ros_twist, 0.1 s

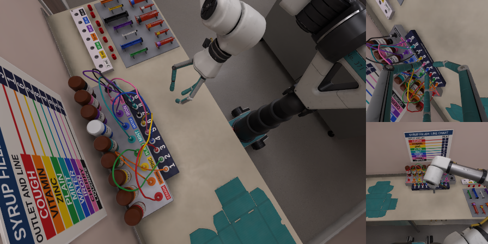R 485 -231 226, 50 -7 -87, -39 87 -29, 38, tips 0 -25 199, 22 13 199, -22 13 199. Base. Camera 624 -16 784, -18 -20 -96, -88 48 7

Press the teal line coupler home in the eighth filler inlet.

twist: {linear: {x: 0.008, y: -0.022, z: -0.035}, angular: {x: -0.63, y: 0.10, z: 0.97}}
gripper: {position: 0.029}
thumb: {thumb_x: 0.000, thumb_y: -0.010, thumb_z: 0.000}
index: {index_x: 0.012, index_y: 0.010, index_z: 0.000}
middle: {middle_x: -0.009, middle_y: 0.010, middle_z: 0.000}
cmd_vel: {linear: {x: 0.000, y: 0.000}, angular: {z: 0.00}}
